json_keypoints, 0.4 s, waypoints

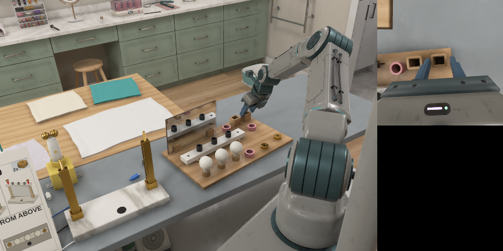R 582 -483 57, 47 -8 -88, -17 -99 0, 46. Camera -158 560 759, 62 -59 -51, -71 -70 -5
{"arm": {"points": [525.0, -473.2, 162.5, 587.2, -450.3, 57.2, 576.4, -515.2, 57.2]}}

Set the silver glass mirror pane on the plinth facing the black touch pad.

{"arm": {"points": [508.8, -450.2, 238.0, 565.3, -434.1, 128.9, 559.7, -495.5, 134.5]}}
